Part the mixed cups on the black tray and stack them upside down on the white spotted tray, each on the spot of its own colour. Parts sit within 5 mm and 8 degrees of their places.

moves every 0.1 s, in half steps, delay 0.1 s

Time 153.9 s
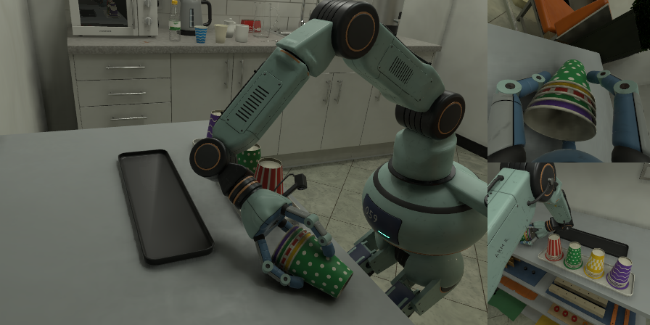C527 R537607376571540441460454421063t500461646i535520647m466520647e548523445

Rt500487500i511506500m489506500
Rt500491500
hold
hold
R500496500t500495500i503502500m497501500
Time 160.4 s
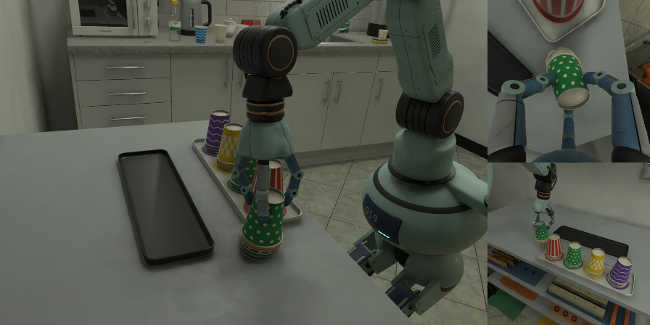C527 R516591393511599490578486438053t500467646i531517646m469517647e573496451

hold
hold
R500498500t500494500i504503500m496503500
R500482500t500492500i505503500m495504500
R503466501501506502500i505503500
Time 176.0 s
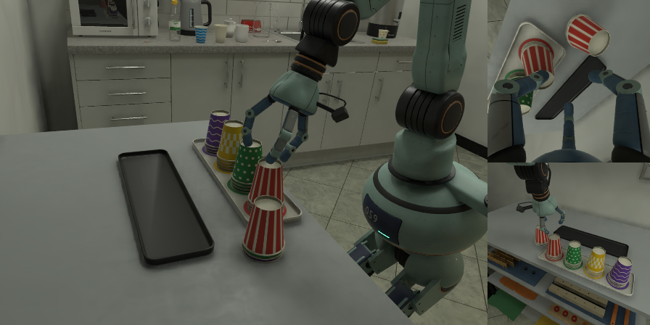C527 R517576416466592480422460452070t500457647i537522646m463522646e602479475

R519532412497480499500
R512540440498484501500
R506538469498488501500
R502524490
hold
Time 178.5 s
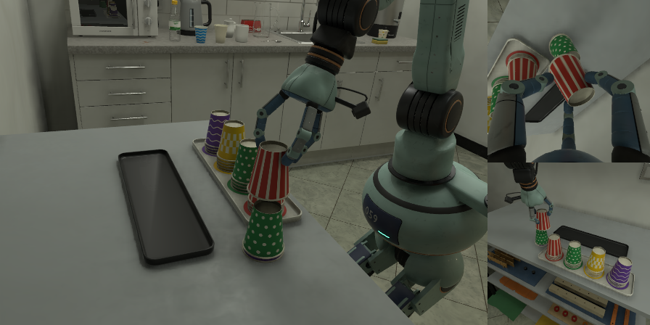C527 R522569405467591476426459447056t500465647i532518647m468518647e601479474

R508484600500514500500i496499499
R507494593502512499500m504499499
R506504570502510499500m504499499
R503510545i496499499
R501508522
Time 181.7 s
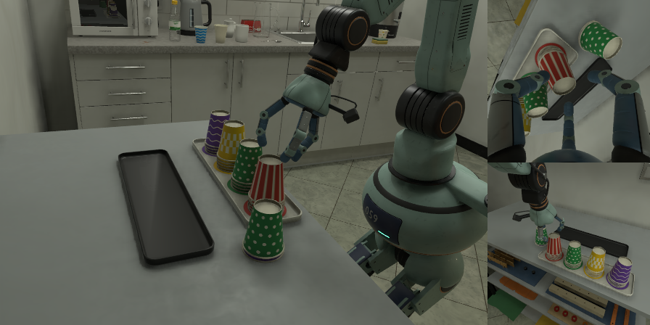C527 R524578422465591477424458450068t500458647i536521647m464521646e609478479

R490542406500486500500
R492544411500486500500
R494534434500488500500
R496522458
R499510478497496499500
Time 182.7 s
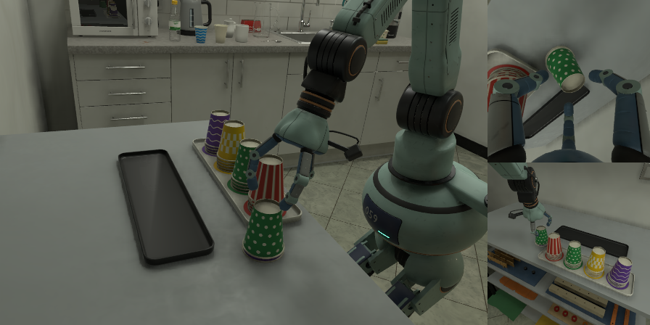C527 R521588397469591473431459440071t500456647i538522647m462522647e593483465

R501520502
R502540504t500505500i496497500m505497500
R499540503
R498532501t500505500i496497500
R500518500t500505500i496498500m504498500
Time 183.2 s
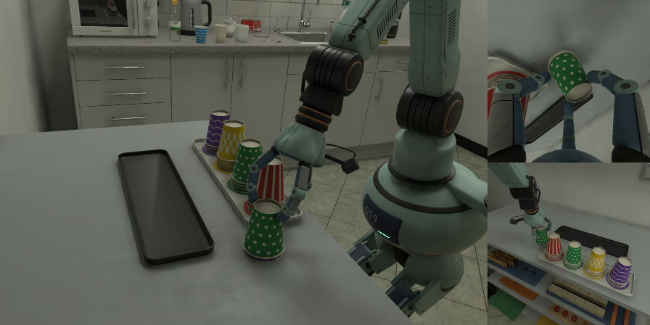C527 R521595397469591473431459440063t500460647i535520647m466520647e590484463

Rt500503499i497498499m504498499
Rt500503499i495498499m505497498
Rt500503499i495497499m506496498
Ri495498499
Rm505498499
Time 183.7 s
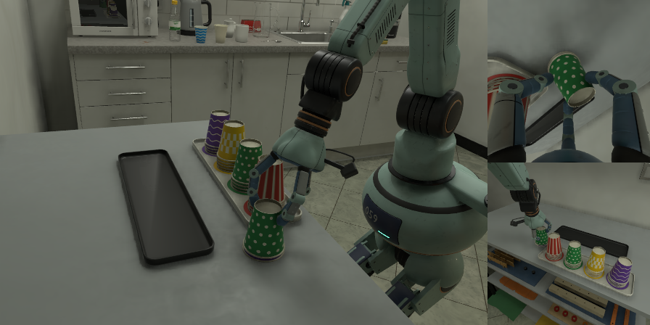C527 R521596397469591473431459440056t500465646i533518646m468517646e589484462

R500496500
R500476500
R500452500
R502420499500506500500
R503400501500514500500
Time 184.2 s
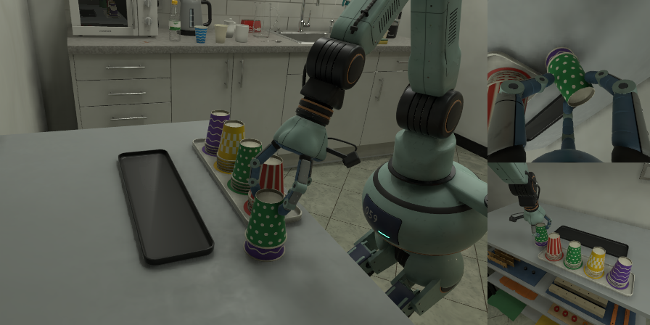C527 R521591397469591473431459440054t500466646i533517646m469516646e591483465

R499394518502518499500
R496404539502518499500
R489430569499518498500
R486458594500518500500
R485480608502518499500t500498501i498500501m500502501
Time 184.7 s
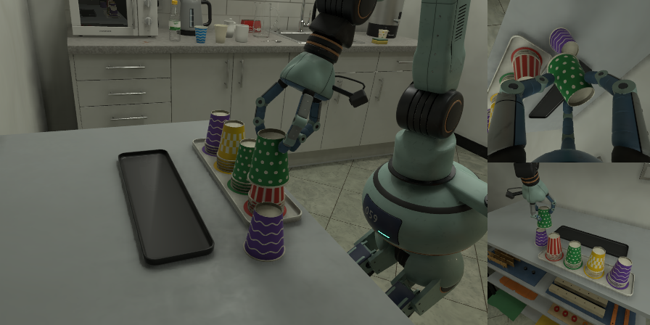C527 R520565408466592478422460453054t500466646i532517646m469516646e603479475

R488492609502518499500
R486494610502520499500i497501501m501503501
R484494610501520502500
R485500606501518502500
R488508598503518501500i497500499
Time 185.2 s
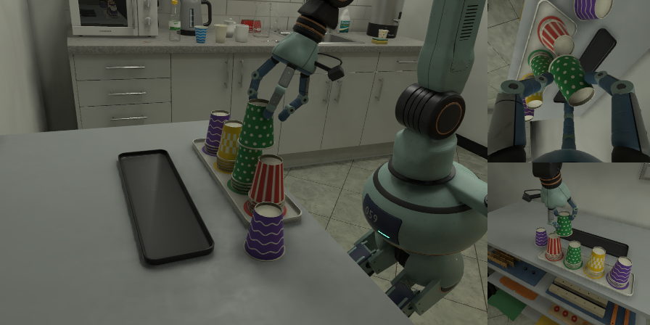C527 R516562438462591484415459467056t500465647i532518648m468519647e615477481

R490520570503514501500m502500499
R494526540502510499500i496499499m503499499
R496520520
Ri497499499
Rm504499499
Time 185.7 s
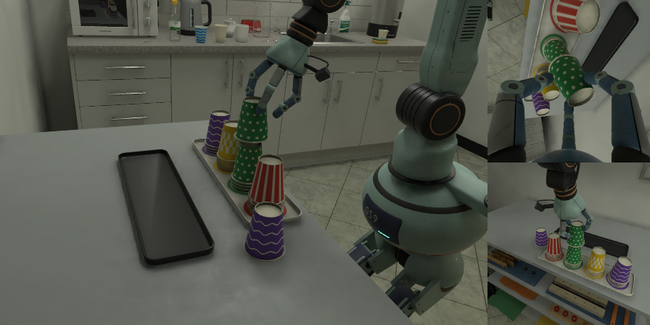C527 R515566452462592488412460474056t500465647i531518647m468519647e618477479

Ri497499499
Rm504498499
R499508498i496499499
R501528497498500501500m504498499
R502550495
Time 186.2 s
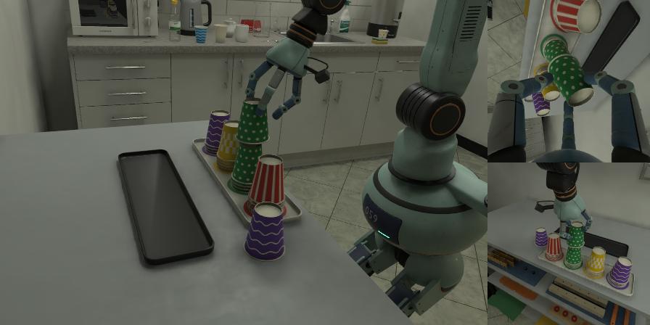C527 R515567452461592489412460474055t500465647i531518647m468518647e618477479

R501568497498500501500m505499499
R499572498
R499562498
R502550499i496500499
R502534499m505500499
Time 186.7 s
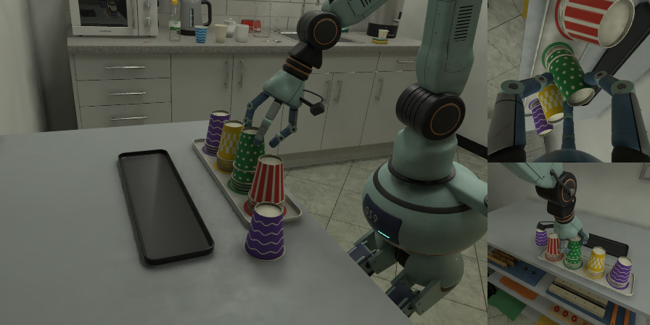C527 R515585451461591488412459475055t500465647i531517647m469517646e610478477

R500520500t500493500i503504499m498504499
R500510500i504504500m497504500
Rm497504500
Rt500498500i503502500m497502500
Ri502500500m497500500
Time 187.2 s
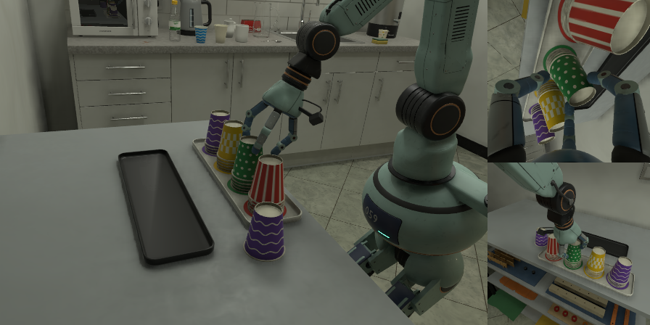C527 R515589451461591487412459475065t500458647i534521646m467521646e607478476

hold
hold
R499476498500496500500
R501448493500490500500
R505428472500486500500
R507428444502482499500t500499500i502501500m498501500
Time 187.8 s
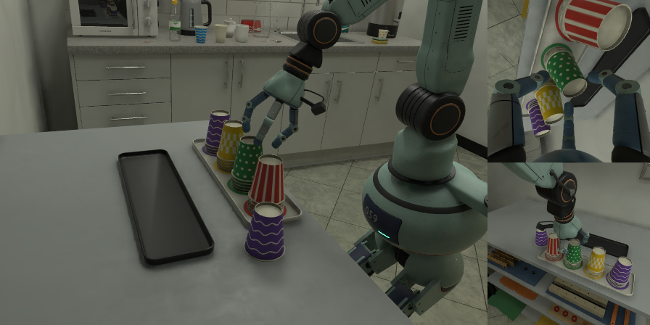C527 R515583450461591486413459472067t500458647i536521646m464521646e610478477

R511454414502480499500
R514486395500480500500
R512506387500480500500t500499500
R514512386499480498500
R514516386499480498500
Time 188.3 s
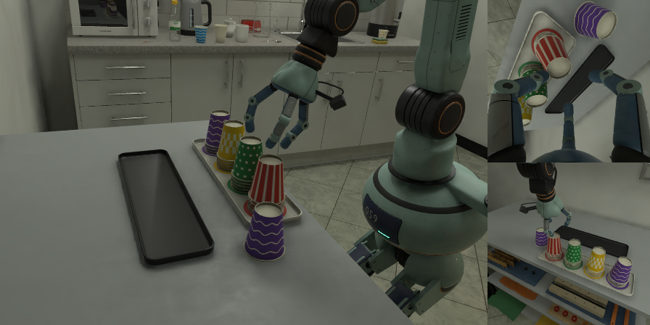C527 R518574424465591481420460455070t500457647i538522646m462522646e608478478

R514522390498480501500
R512542402498482501500
R511560423498482501500
R505562454498486501500
R502552481497490499500
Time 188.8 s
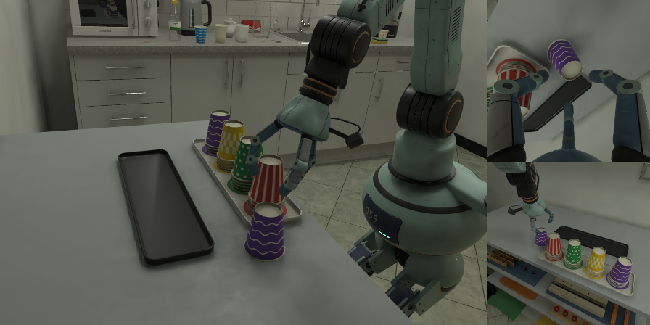C527 R521584398468592475429460442071t500457647i538522646m462522646e595481468

R501530497497494499500
R500510500
hold
hold
R503520501
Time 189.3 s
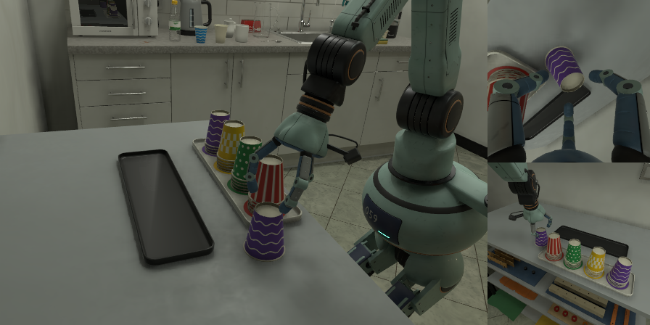C527 R521590397469591473431459440071t500457647i538522646m462522646e592483465

R503540503t500505500i496497500m504498500
R503544503
R501534502t500505500
R501518502t500505500i496498500m504498500
Ri496498500m504498500
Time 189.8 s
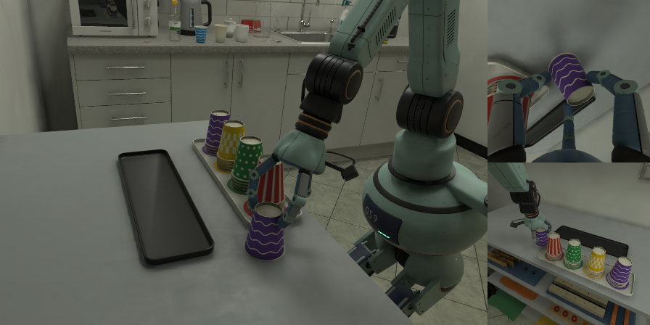C527 R522598398469591473431459440063t500461647i534520646m465520646e589484462

Rt500502500i498499500m502499500
Rt500502499i496498499m503498499
R500496500t500503499i495497499m505497499
R500476500
R500448500500502500500
R502418499502508499500
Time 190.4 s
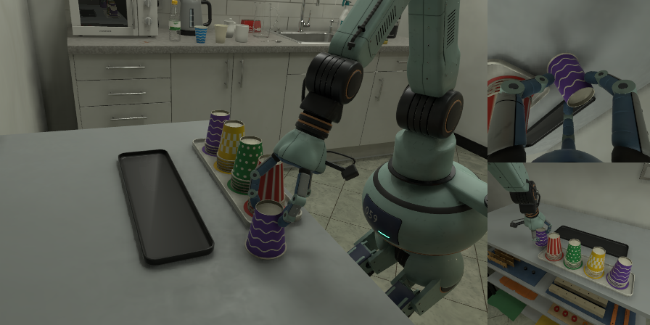C527 R522597398469591473431459440055t500466646i532517646m467518646e590484463

R502398499502514499500t500498501i498501501m502501501
R499390507501520497500
R492396521501520497500m503501501
R484420551501520497500t500499500i497501500m503500500
R477450581501522497500
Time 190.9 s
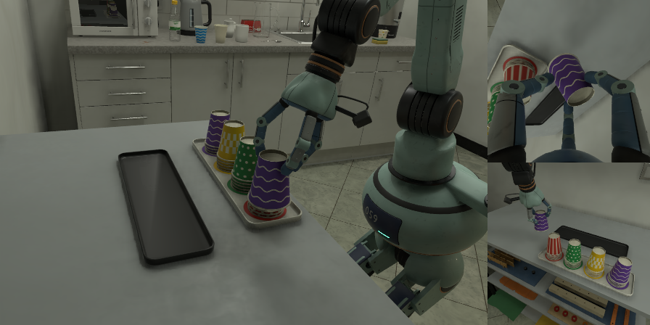C527 R521570400467592478423461450056t500466647i532518647m468518647e599480472

R470474599502522499500i496500499m504499499
R471494605502522499500
R470502608502522499500i496499499
R467504607503522501500i496499499m504499499
R467504607503522501500
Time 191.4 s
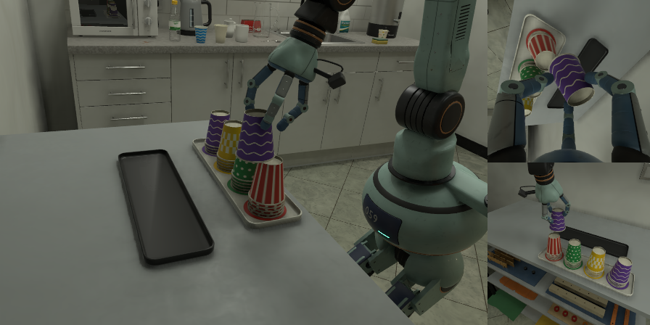C527 R514563426465593485414462466056t500465646i532518647m468518647e608478478

R469502606503522501500m504499499
R468502609503524501500i495499499
R468504609501524502500m505499498
R468504609501522502500
R468502609503522501500m505499499
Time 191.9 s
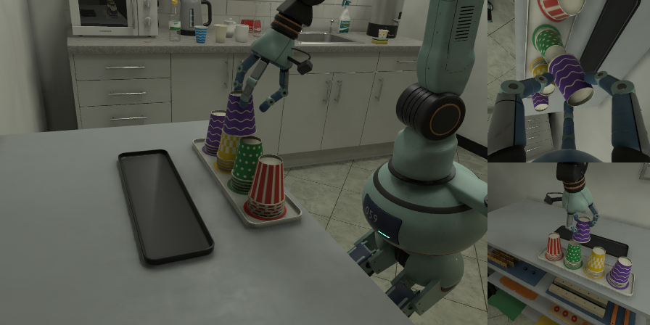C527 R506564455462592493409462484055t500465646i531518647m469518647e611478477

R468502609503522501500i495499498
R467504607502522504500
R468506604502522504500
R472508598502520504500i495499499
R477514574502516504500
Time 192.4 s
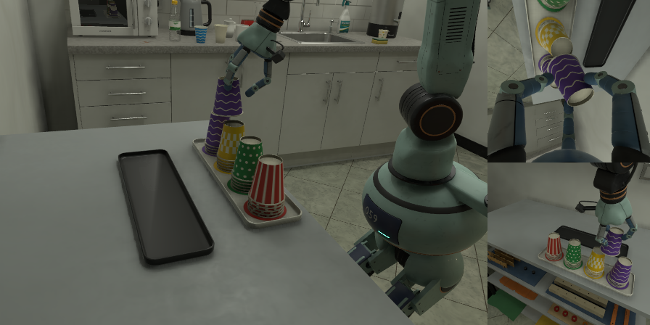C527 R498564485460592500408460503054t500465646i531518646m469518646e606478475

R485518549503512501500
R493512523
Ri495499500
hold
R500500500
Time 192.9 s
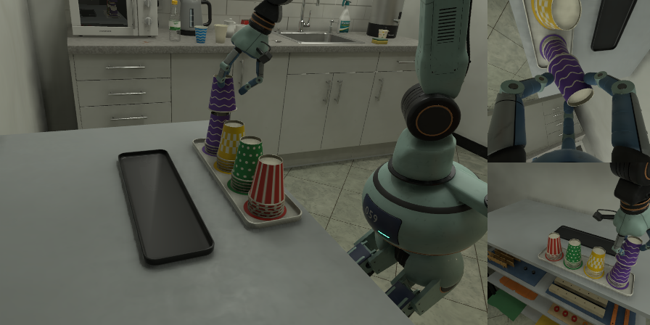C527 R495567496460591504409459510054t500465646i530518646m469517646e601479476

hold
R500508500
R501526497i496499499m505500499
R500546496498500501500
R500564496499500503500
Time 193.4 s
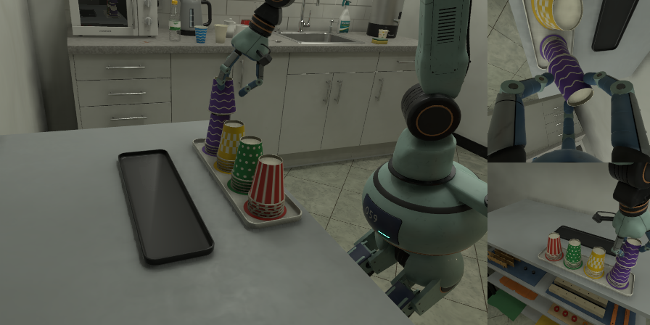C527 R495569496460591505409459510054t500465646i530517647m469517646e600479476

R499570498
R499564498i496500499
R500550500
R500534500
R502522499t500493500i503504499m498503500
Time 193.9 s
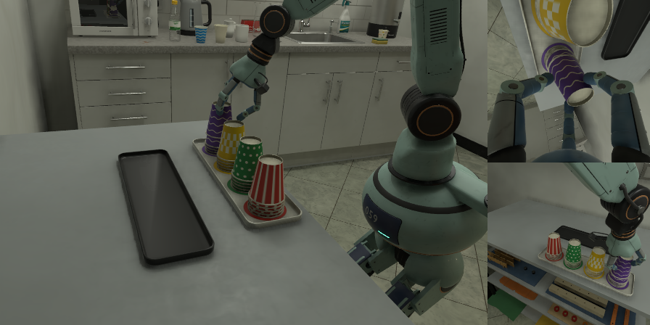C527 R495586496459591504410458510054t500465646i530517647m470518646e593481477

R500512500i503504499m497503500
Ri503504499m497503500
Ri503502500m497502500
Ri503500501m497500500
hold
